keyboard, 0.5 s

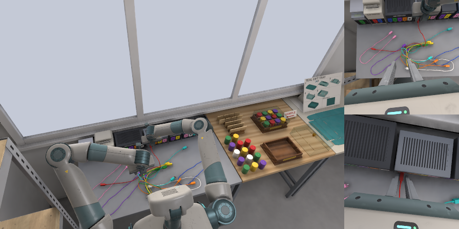R -116 1303 979, -9 95 31, 95 0 30, 22. L -143 1089 644, -13 94 32, 92 0 39, 40. Base. Camera 1348, 2 71 71, 100 -3 0

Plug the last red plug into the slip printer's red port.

R> d11 r54 s20
